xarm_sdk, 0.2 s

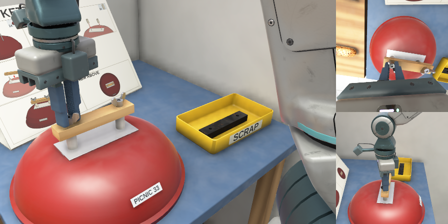R 473 46 151, 0 1 -100, 22 -97 -1, 14. Base. Camera 50 234 408, 62 -61 -49, -70 -72 2
arm.set_servo_cartesian([472.7, 45.9, 150.6, -179.6, 0.2, 12.9])
arm.set_gripper_position(108)
base.move(0.0, 0.0, 0.0)

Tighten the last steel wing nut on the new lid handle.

arm.set_servo_cartesian([472.9, 45.0, 150.5, -179.5, 0.7, 11.7])
arm.set_gripper_position(2)
